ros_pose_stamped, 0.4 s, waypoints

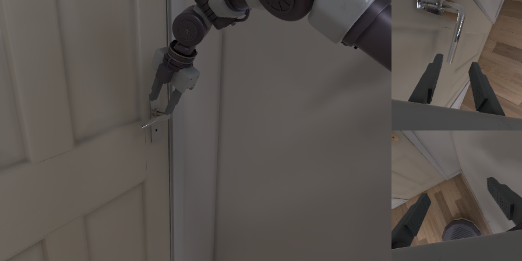R 484 44 1232, 55 34 -77, 51 -86 -1, 104. L 602 608 1077, 39 29 -87, -62 -62 -48, 46. Camera -197 662 1310, 92 -17 -35, -17 -98 1
right_pose: {position: {x: 0.4836, y: 0.0441, z: 1.2320}, orientation: {x: -0.906, y: -0.250, z: -0.328, w: 0.094}}
right_gripper: {position: 0.1040}
left_pose: {position: {x: 0.6018, y: 0.6078, z: 1.0770}, orientation: {x: -0.890, y: 0.381, z: -0.127, w: 0.216}}
left_gripper: {position: 0.0460}

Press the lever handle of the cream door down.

right_pose: {position: {x: 0.4837, y: 0.0442, z: 1.2315}, orientation: {x: -0.906, y: -0.249, z: -0.329, w: 0.095}}
left_pose: {position: {x: 0.6290, y: 0.6405, z: 1.0168}, orientation: {x: -0.893, y: 0.377, z: -0.123, w: 0.213}}
